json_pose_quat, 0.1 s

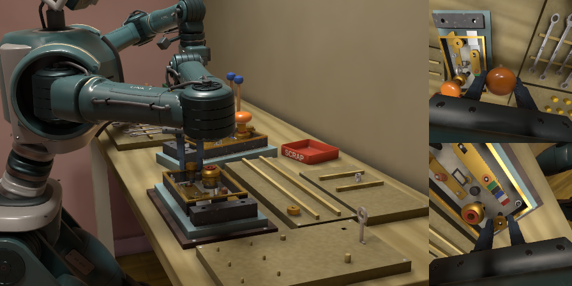R 298 -107 53, 0 -1 -100, -97 24 0, 27. L 340 232 148, 0 0 -100, -20 98 0, 51. Base. Camera 201 -1373 460, 11 96 -27, 99 -13 -3
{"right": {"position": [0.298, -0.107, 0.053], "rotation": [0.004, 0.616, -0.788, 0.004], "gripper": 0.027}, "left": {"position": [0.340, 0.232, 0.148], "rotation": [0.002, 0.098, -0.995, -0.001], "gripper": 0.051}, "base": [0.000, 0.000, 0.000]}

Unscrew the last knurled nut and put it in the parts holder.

{"right": {"rotation": [0.005, 0.411, -0.912, 0.003], "gripper": 0.038}, "left": {"position": [0.340, 0.232, 0.149], "gripper": 0.041}}
